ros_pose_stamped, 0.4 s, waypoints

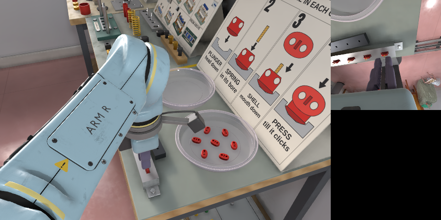R 550 -56 57, 0 0 -100, 3 -100 0, 10. Base. Camera 499 -358 445, 22 72 -66, 95 -31 -2
pose: {position: {x: 0.5499, y: -0.0564, z: 0.0568}, orientation: {x: -1.000, y: -0.015, z: -0.001, w: 0.000}}
gripper: {position: 0.0100}
base: {forward: 0.0000, left: 0.0000, turn_left: 0.000}

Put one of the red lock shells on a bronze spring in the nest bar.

pose: {position: {x: 0.6244, y: -0.0285, z: 0.0642}, orientation: {x: -0.972, y: -0.234, z: 0.001, w: 0.001}}
gripper: {position: 0.0302}
base: {forward: 0.0000, left: -0.0002, turn_left: 0.000}
